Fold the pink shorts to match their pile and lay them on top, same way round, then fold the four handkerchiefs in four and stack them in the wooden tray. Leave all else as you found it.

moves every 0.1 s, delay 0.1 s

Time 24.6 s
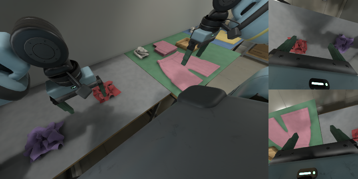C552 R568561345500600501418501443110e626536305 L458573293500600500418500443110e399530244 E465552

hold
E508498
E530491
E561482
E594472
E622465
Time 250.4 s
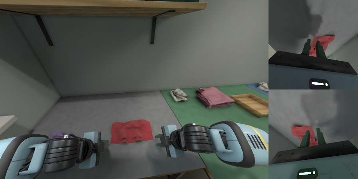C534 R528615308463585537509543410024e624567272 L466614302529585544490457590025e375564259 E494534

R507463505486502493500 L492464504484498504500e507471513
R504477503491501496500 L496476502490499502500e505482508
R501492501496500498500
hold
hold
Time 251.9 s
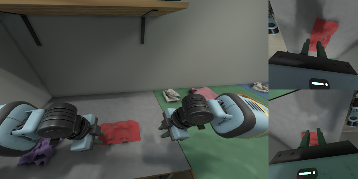C534 R530600309473594520510523403024e618558279 L463600302522594525490476597025e375551264 E494534

B500481500
B500489500
hold
hold
hold
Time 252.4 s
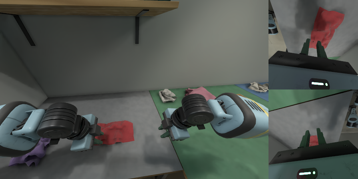C534 R530600309473594520510524403024e620558279 L463600302522594525490476597025e376551264 E494534

hold
hold
hold
hold
R497500501499504500500 L495498501499497500500
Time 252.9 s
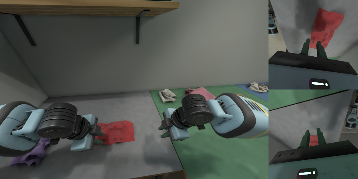C534 R531600309473594520510524403024e620558279 L463600302522594526490476597025e376551264 E494534

R493500503497508500500 L490496502497493500500
R489500505496511499500 L485494503496490500500
R487501505496513499505 L481494503496488500500
R486501505495516499500 L478493503495487500500
R485501506494517499500 L477492503494486499500
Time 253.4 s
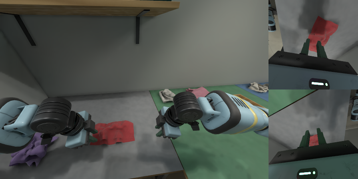C534 R526601311477596519492517402030e614559284 L455598303518596523475482595025e374550261 E494534

R485500507495517499500 L476493504494485499500
R485501506495517499500 L476494503494485500500
R485501505494517499500 L476494502494485500500
R486501505494517499500 L477495503494485500500
R486501506495517500500 L476496502494485500500
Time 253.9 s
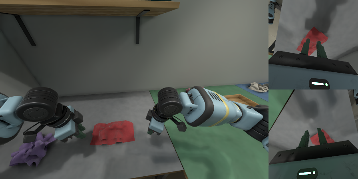C534 R517601314484598514461507408029e602560291 L442594305514598516449493586025e369548255 E494534

R486501505495517500506e481498509 L476497502495485500507e493494490
R486502505495517499500 L476499502495484500500
R486502505495517499500 L476499502495484500500
R487503505496516500500 L476500502496484501500
R487503505497515500500 L476500501497483501500
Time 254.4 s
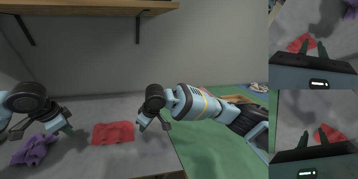C534 R510602317489599509434499425035e592560296 L429593306510599510426501567032e366546250 E494534

R487504505497516499500 L475500501497482501500
R487505505497516499500 L475501501497482501500
R487507505497515500500 L475501501497482501500
R488507505497515500500 L475501501497482501500
R488508505497516500500 L475500501497482502500
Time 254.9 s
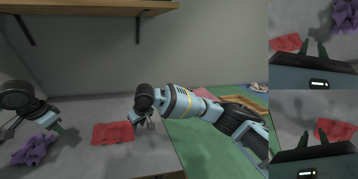C534 R503605319492600505415496448035e583562299 L416593307505600507408502539032e363546245 E494534

R487508505497516500500 L475501501497483502500
R488509505497516499500 L474501501498483501500e496496491
R488510504497515499500 L474501500498482501500
R489510504498514500500 L477501500497483501500
R491509504498513500500e490502501 L479502499497486501500
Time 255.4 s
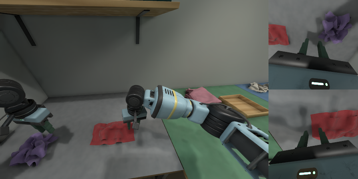C534 R496610322494600501403495475035e574565300 L402594307501600503400501506032e361546240 E494534

R493506503498510500500 L483501500498489501500
R495504502499508500500 L487501500499491501500
R497503501
R499501500 L498500500
L500500500500500500500
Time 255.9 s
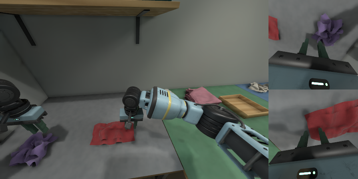C534 R493612323494600500401494490035e570566300 L395594307500600500400500490032e360546238 E494534

hold
L500500500500499500500
L499501503500497500500
R501500500 L499503506500495501500
R501501501 L499507509500492501500
R502502501499500501500 L498510511499489501500
R501503500 L497514511499487501500
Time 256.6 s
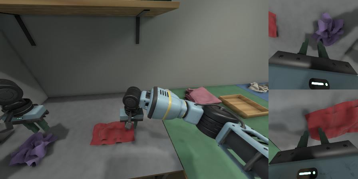C534 R493612323494600500401494490035e570566300 L395596309499600500402499482032e361546240 E494534

R501503500 L498516509500487501500
R500504500 L498518508500488501500
R501504500 L498520506500488501500
R501505500 L499522504500488502500
R500506500500500501500 L499523503500488501500e502505503
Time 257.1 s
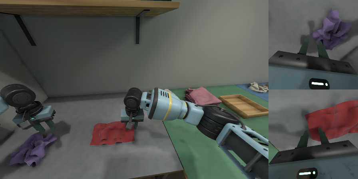C534 R494614323493600499401493490035e571567299 L394605314498600498409497460032e363549244 E494534

R500509500 L500525501500492501500e502505503
R500511500 L500528500500497500497e502507503
R500511500 L500525500
R500508500 L500518500
R500505500 L500509500
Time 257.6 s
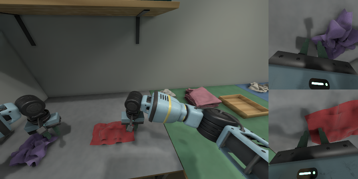C534 R494619323492600499401492490035e571570299 L393618315497600497414496449029e364553246 E494534

L500503500
R500500500
hold
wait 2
R500502500 L500502500
R500504500 L500504500
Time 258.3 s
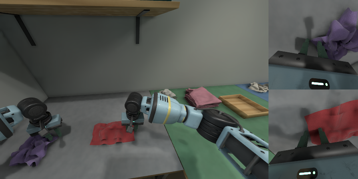C534 R494620323492600499401492490035e571571298 L393621315497600498414496449029e364554246 E494534

R500505500 L500506500
R500504500 L500506500
R500504500 L500505500
R500504500 L500505500
R500503500
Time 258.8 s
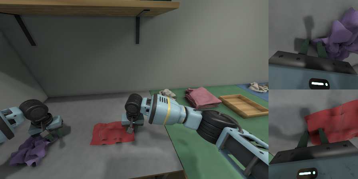C534 R494622323492600499401492490035e571572298 L393623315497600498414496449029e364555246 E494534

hold
hold
R499503500500500500496
R498503500500500500492 L500502500500500501497
R496503500 L499502500
R495502499500500501494 L498502499500500500496
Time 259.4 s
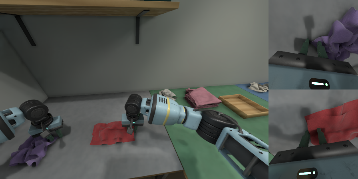C534 R494623324493600499401493490028e571572298 L393624315497600498414496449025e364555246 E494534

R494502499 L497503499
R495502499500500501495 L496502498499500500495
R495502499 L496502498
R495502499500500501495 L497502499500500501497
R495502499 L496502498
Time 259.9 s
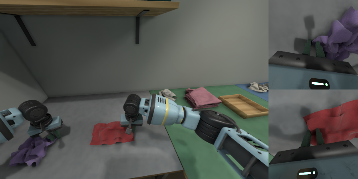C534 R493623323493600500401493490019e569572298 L393624315497600498414497449017e364555246 E494534

R496502500500500501495 L497502498500500500496
R496502500 L497502498
R496502499499500500497 L497503499499500500497
R496502499 L497503498
R496503499 L498503499500500500505
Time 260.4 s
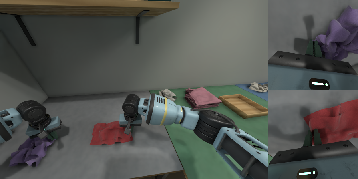C534 R491623323493600500401493490008e568572299 L391624314497600498414496449003e363555245 E494534

L498503499
hold
L498503499499500500495
hold
L499503499500500500500
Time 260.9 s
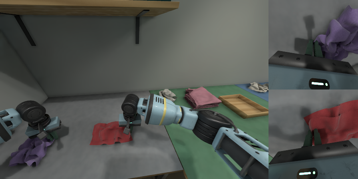C534 R491623323493600499401493490008e567572299 L391624314497600498414496449002e363555244 E494534

hold
hold
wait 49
R497498499 L498498499
R495492499500500500500 L496492498
R495486499500500499495 L495485497
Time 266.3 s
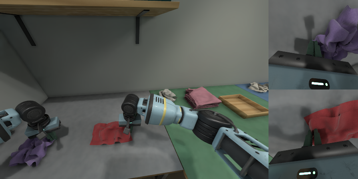C534 R490622323493600499401493490006e567572299 L391623313497600498414496449002e363555244 E494534

R496480500500500498500 L495480496
R495478500 L495478496
R494476500501500498500e492484504 L496477496
R494476499e492483504 L499476496500503500500
R494476499500500499500 L500476496500506499500
